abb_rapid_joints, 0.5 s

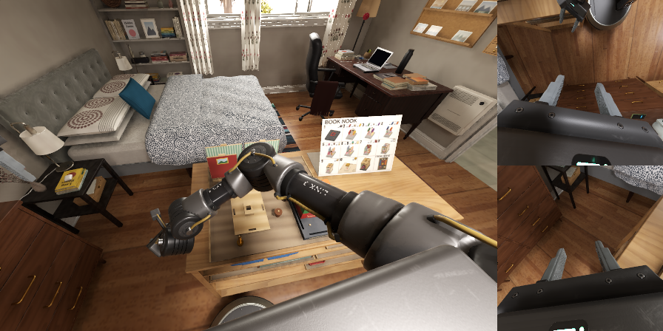R joints 74 -15 -114 87 -36 -51 -49, 450 220 100, 52 48 -71, 68 -73 0, 55. L joints 151 45 -131 118 -79 38 -144, 420 361 462, 0 0 -100, -90 44 0, 59. Torso joints 914. Base. Head -15 47. Camera 128 -21 720, 66 -18 -73, -26 -96 0
T_ROB_R: MoveAbsJ [73.8,-15.5,-114.5,87.3,-35.7,-50.9,-48.9], vmax, fine, tool0;
T_ROB_R: g_MoveTo 55.5;
T_ROB_L: MoveAbsJ [151.5,45.3,-131.1,118.2,-78.6,38.3,-144.3], vmax, fine, tool0;
T_ROB_L: g_MoveTo 59.1;
Set_torso [913.9];
Set_base [0.0,0.0,0.0];
Set_head [-15.2,46.5];

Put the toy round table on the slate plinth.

T_ROB_R: MoveAbsJ [73.8,-15.3,-114.5,87.6,-35.6,-51.0,-48.9], vmax, fine, tool0;
T_ROB_L: MoveAbsJ [151.3,45.1,-131.0,118.1,-78.5,38.3,-144.2], vmax, fine, tool0;
Set_base [0.0,0.0,-5.6];
